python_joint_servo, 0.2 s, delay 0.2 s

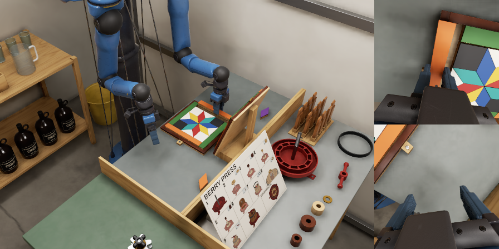R joints 12 -21 138 2 -99 -63, 344 -263 113, 30 -3 -95, 75 -61 25, 94. L joints -15 0 108 0 -108 15, 419 124 47, 0 0 -100, 0 -100 0, 26. Torso joints 744. Base. Camera 1226 -1112 1349, -46 56 -69, 77 64 0
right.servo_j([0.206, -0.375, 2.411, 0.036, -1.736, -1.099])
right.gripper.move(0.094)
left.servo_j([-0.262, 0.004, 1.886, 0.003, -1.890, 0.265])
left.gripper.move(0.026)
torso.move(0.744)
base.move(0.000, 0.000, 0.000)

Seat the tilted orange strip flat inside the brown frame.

left.servo_j([-0.306, 0.018, 1.877, 0.003, -1.896, 0.308])
left.gripper.move(0.000)
